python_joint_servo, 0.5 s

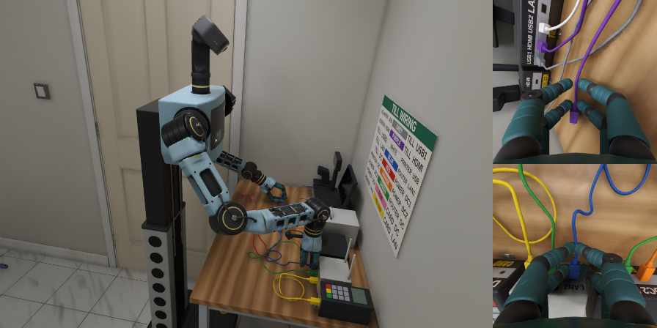R joints 32 21 -45 77 35 -89 -59, 486 -156 48, 1 -1 -100, -6 100 -1, 0, tips 19 -4 131, 19 5 131, -19 13 131, -19 -14 130. L joints -40 13 4 110 1 -18 28, 373 313 29, 80 5 -59, -56 -28 -78, 6, tips 19 11 131, 19 -11 131, -19 -11 131, -19 11 131. Torso joints 870. Base. Camera 367 -1021 798, -13 90 -41, 98 17 6
right.servo_j([0.561, 0.360, -0.790, 1.344, 0.619, -1.548, -1.030])
right.gripper.move(0.000)
right.move_thumb(0.019, -0.004, 0.131)
right.move_index(0.019, 0.005, 0.131)
right.move_middle(-0.019, 0.013, 0.131)
right.move_ring(-0.019, -0.014, 0.130)
left.servo_j([-0.698, 0.226, 0.070, 1.928, 0.020, -0.312, 0.492])
left.gripper.move(0.006)
left.move_thumb(0.019, 0.011, 0.131)
left.move_index(0.019, -0.011, 0.131)
left.move_middle(-0.019, -0.011, 0.131)
left.move_ring(-0.019, 0.011, 0.131)
torso.move(0.870)
base.move(0.000, 0.000, 0.000)

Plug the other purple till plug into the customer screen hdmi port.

right.servo_j([0.575, 0.351, -0.788, 1.324, 0.616, -1.537, -1.038])
right.move_thumb(0.019, 0.026, 0.110)
right.move_index(0.019, -0.034, 0.098)
right.move_middle(-0.019, -0.028, 0.101)
right.move_ring(-0.019, 0.026, 0.102)
left.servo_j([-0.692, 0.228, 0.068, 1.924, 0.021, -0.315, 0.492])
left.gripper.move(0.012)
left.move_thumb(0.019, 0.015, 0.131)
left.move_index(0.019, -0.014, 0.131)
left.move_middle(-0.019, -0.014, 0.131)
left.move_ring(-0.019, 0.014, 0.131)
